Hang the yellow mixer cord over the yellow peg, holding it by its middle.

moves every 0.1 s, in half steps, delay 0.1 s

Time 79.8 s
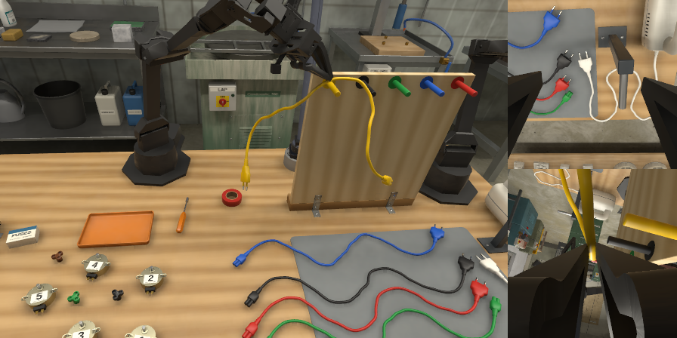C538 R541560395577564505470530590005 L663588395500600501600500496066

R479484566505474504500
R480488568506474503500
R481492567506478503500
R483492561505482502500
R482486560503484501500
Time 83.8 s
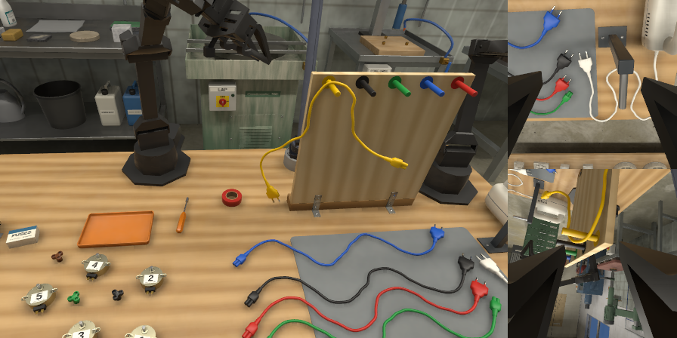C538 R510554398568568527450516585035 L663588395500600501600500496066

hold
hold
hold
hold
R488470520
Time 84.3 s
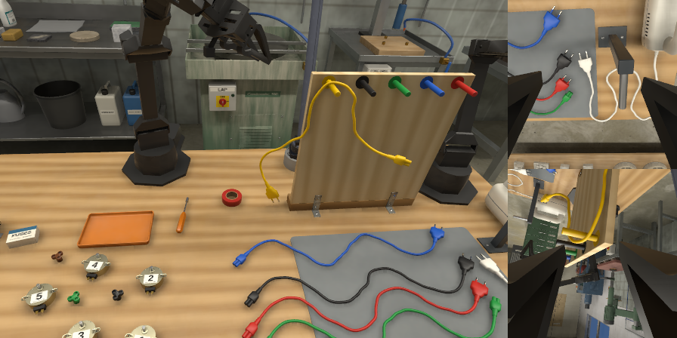C538 R510554398568568527450516585035 L663588395500600501600500496066

hold
hold
R488470520
hold
hold
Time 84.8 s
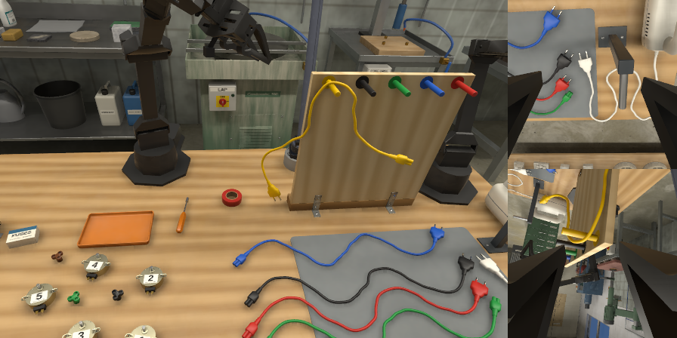C538 R510554398568568527450516585035 L663588395500600501600500496066

R488470520
hold
hold
hold
hold
